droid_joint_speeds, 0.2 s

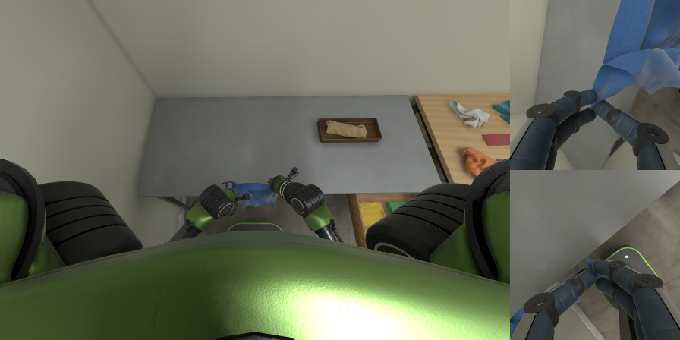R joints -29 -39 137 14 -51 145, 299 -94 1057, 26 0 -97, -54 -83 -15, 0, tips 0 -7 146, 12 6 147, -12 7 147. L joints -43 -35 137 3 -94 53, 296 100 1057, 67 1 -74, -72 -22 -66, 0, tips 0 7 145, 12 -6 147, -12 -5 146. Torso joints 822. Base. Head 0 69. Camera 86 0 1802, 36 0 -93, 0 -100 0

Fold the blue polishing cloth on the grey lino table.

[-0.01, -0.03, -0.24, 0.05, 0.22, -0.05, 1.00, 0.000, 0.000, 0.000, 0.000, 0.000, 0.000, 0.000, 0.000, 0.000, 0.00, -0.01, -0.25, 0.05, 0.19, 0.00, 1.00, 0.000, 0.000, 0.000, 0.000, 0.000, 0.000, 0.000, 0.000, 0.000, 0.000, 0.000, 0.000, 0.00, 0.00, 0.00]
